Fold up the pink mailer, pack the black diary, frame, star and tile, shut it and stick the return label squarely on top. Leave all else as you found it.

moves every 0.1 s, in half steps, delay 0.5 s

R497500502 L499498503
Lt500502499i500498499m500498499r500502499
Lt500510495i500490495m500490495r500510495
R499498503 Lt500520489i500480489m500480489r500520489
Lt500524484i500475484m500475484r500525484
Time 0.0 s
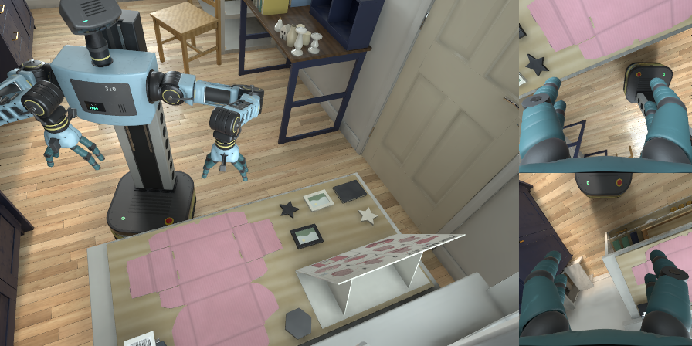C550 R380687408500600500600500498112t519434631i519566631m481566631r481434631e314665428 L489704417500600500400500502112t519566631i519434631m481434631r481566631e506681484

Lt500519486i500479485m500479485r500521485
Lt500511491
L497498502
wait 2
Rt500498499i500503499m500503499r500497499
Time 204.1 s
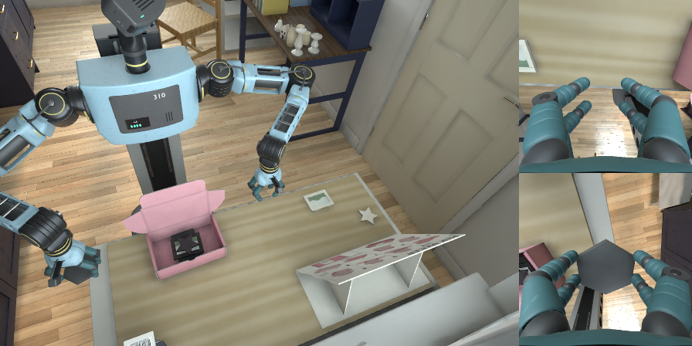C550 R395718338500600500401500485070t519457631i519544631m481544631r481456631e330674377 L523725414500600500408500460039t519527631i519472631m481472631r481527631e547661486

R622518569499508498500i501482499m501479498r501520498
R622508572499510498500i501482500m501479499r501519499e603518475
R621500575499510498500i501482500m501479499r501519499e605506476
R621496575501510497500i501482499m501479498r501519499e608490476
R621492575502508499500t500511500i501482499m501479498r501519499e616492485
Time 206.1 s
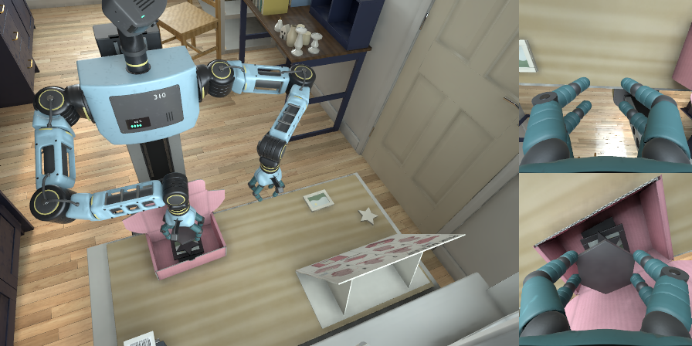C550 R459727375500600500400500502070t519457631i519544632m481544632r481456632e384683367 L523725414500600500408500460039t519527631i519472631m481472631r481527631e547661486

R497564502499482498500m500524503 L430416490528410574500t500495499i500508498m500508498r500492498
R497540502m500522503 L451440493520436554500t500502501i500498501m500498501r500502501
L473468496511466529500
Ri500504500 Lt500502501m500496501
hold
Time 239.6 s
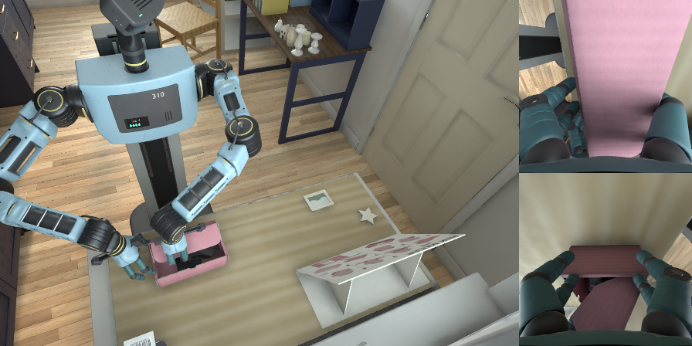C550 R430740356532594513462500593079t519452631i519548631m481548631r481452631e341678371 L455725361491597522537523410066t518538631i519456631m481456631r481537630e503657411

R505518504m500502499r500502499 Lt500507500i500496500m500496500r500507500
Rm500502500 L503500501t500514500i500491500m500491500r500515500
Rr500502500 L503490498494500499500t500519500i500487500m500487500r500520500
L504478495488498496500t500513500i500487500m500487500r500516500
Rm500502501r500502501 L504470495477498491500t500505500i500491500m500491500r500507500
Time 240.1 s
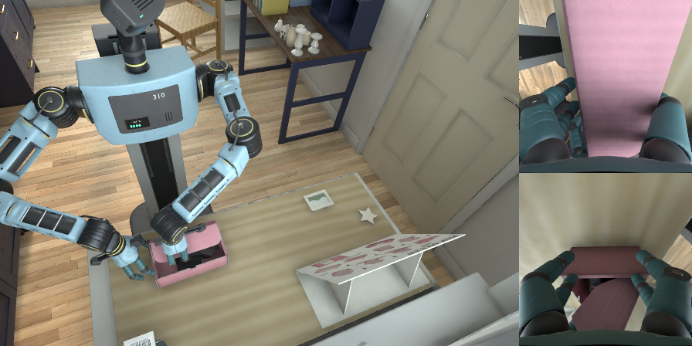C550 R430740355531594513462500593079t519452631i519548631m481546632r481450632e341677371 L455725360490597522537524410064t518535630i519455630m481455631r481534630e503657411

L503462498465500486500m500495500
Rr500503501 L503458501456500483500i500502501m500500501r500498501
L502454503449500480500i500505501m500504501
Rr500503501 L500454504448500478500m500506501r500499500
Rm500502501 L498458508449500480500t500496501i500502501m500512501r500497500
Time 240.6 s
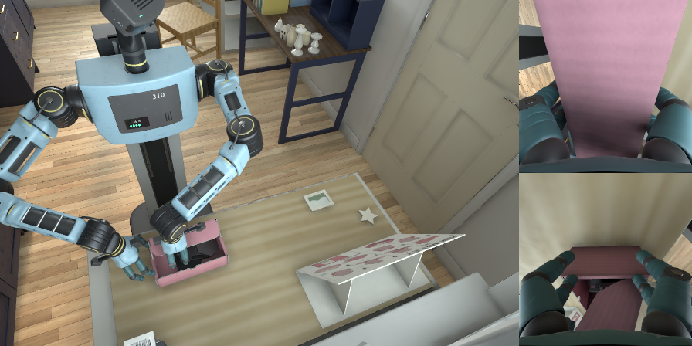C550 R430740355532594514462500593079t519452631i519548631m481547630r481451630e341678371 L455724360492598518537520409097t518554631i519442630m481442630r481553631e504655411

L496466512452500481500t500493501i500509502m500508502r500492501
L496476517456500483500t500493501i500510502m500508502r500491501
Rr500504502 L496486519465500486500t500494500i500511502m500507502r500491501
L496494519477500491500t500495500i500508501m500507501r500493500
Rm500503502 L495502518t500495500i500507501m500506501r500494500
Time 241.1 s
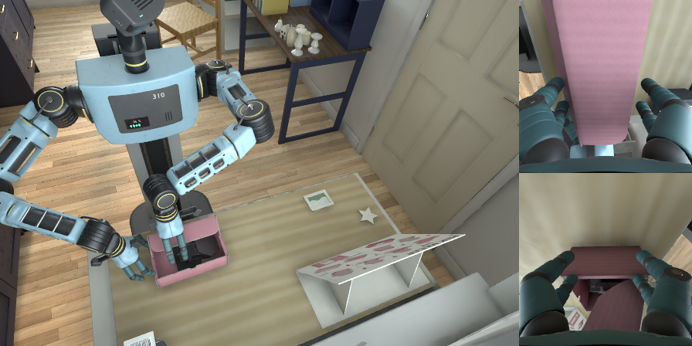C550 R430740355532594514462500593079t519452631i519548631m481548631r481451630e341678371 L455715359506599486538485409098t518554631i519440631m481439631r481553631e510643415

L496504512496500498500t500495500i500507500m500506500r500495500
Rm500503501r500504501 L500504507t500495499i500507499m500506499r500495499
Lt500495499i500506499m500506499r500495499
Lt500495499i500507499m500506499r500494499
Lt500494500i500508499m500507499r500493499
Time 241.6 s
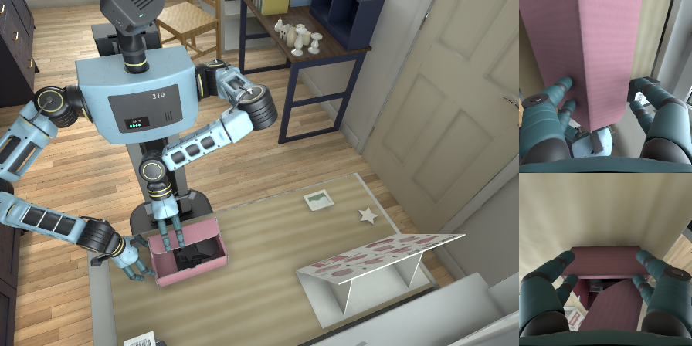C550 R430740355532594514462500593079t519452631i519548631m481547631r481451631e341678371 L454710361517589459535455417081t518546632i519448633m481448633r481544632e510635417

Lt500493500i500508499m500508499r500493499
Rm500503500 Lt500502500i500503499m500504499r500504500
Rr500504500 Lt500504500i500502499m500503499
hold
hold
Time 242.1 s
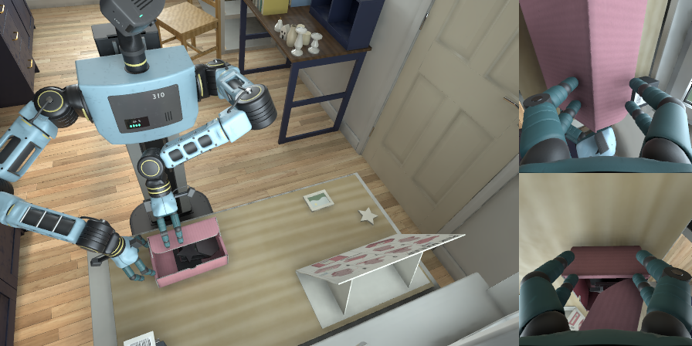C550 R430740355533594514462500593079t519452631i519548631m481548632r481452632e341678371 L454710363518588456534452419065t518538631i519457632m481456632r481536631e509635417

R503518508 L503508501509500504500i500501500
R503520508m500503500 L503516498520500509500
L506522494529500512500m500501500
L506526491536500515500
L507528488538500516500
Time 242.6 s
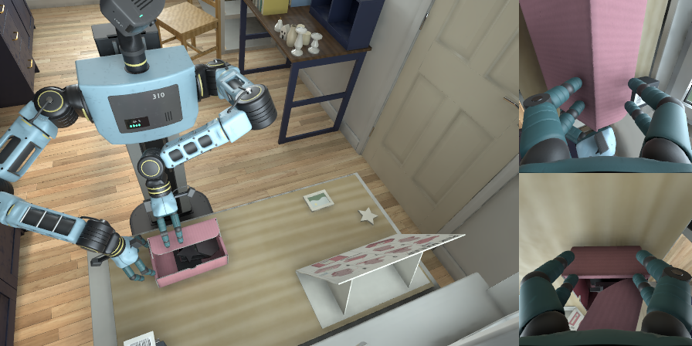C550 R430740355533594514462500593079t519452631i519548631m481548631r481452631e341678371 L454710363518588456534452419059t518537631i519462631m481462631r481537631e509635417

R503520508 L507530488540500517500i500499500
L507534488540500517500m500499500r500499500
L507536488540500517500
L507540488536500515500
Rm500503501 L506542491533500515500
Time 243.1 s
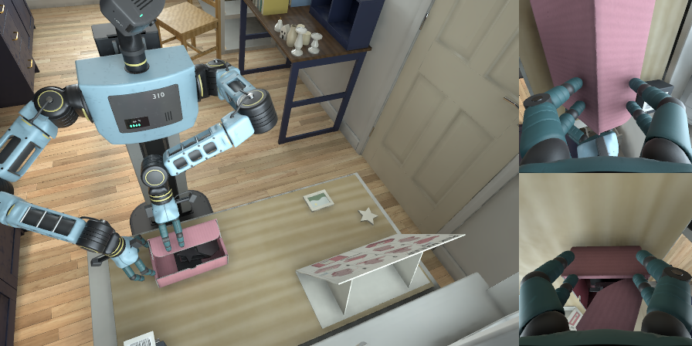C550 R430740355533594514462500593079t519452631i519548631m481548631r481452631e341678371 L454714362513594470536467413059t518538631i519463631m481463631r481539631e510639416

Rr500505502 L506542491532500513500
L506542491533500515500t501499501
L505542490532500513500
L506538491529500512500
L504528495520500509500r500498500
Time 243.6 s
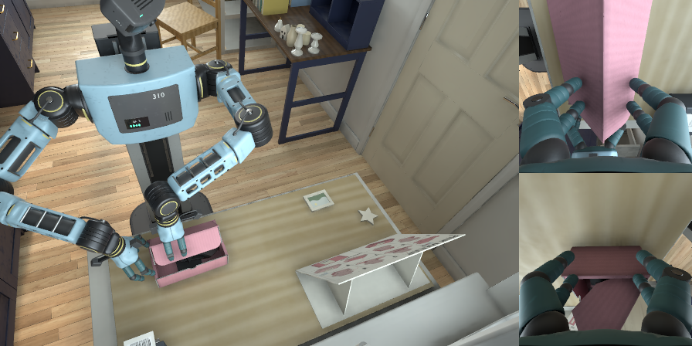C550 R430740355533593514462500593079t519452631i519548631m481548631r481452631e340678371 L455721360500600499539499408060t518538631i519462631m481462631r481539631e508649413

L502514499510500505500t500499500
L501506502
Rr500505501 Lt499498500
Lr500498501
hold
